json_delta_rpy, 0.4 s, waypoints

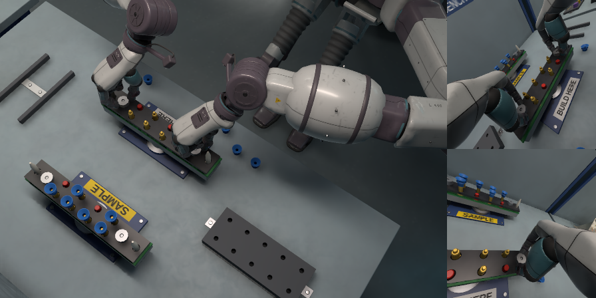R 752 -142 101, 0 1 -100, 88 -47 -1, 9, tips 19 37 152, 23 78 154, 9 54 83. L 741 87 102, 1 3 -100, -88 48 0, 8, tips 22 -38 152, 24 -79 154, 9 -55 79. Base. Camera 1088 429 1058, -36 -27 -89, -63 78 2

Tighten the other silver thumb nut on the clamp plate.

{"right": {"position": {"x": 0.8, "y": -0.4, "z": 0.9}, "rotation": {"roll": -0.9, "pitch": -0.1, "yaw": -14.9}, "grip": 0.00, "thumb": {"thumb_x": 2.8, "thumb_y": 6.9, "thumb_z": -2.0}, "index": {"index_x": 1.0, "index_y": -7.1, "index_z": -2.0}, "middle": {"middle_x": 0.6, "middle_y": 1.0, "middle_z": -2.1}}, "left": {"position": {"x": 1.2, "y": -0.3, "z": -1.2}, "rotation": {"roll": -0.7, "pitch": 0.3, "yaw": -14.9}, "grip": 0.00, "thumb": {"thumb_x": 0.4, "thumb_y": -6.9, "thumb_z": -1.9}, "index": {"index_x": 0.8, "index_y": 6.3, "index_z": -2.1}, "middle": {"middle_x": 0.0, "middle_y": 0.3, "middle_z": 0.4}}}
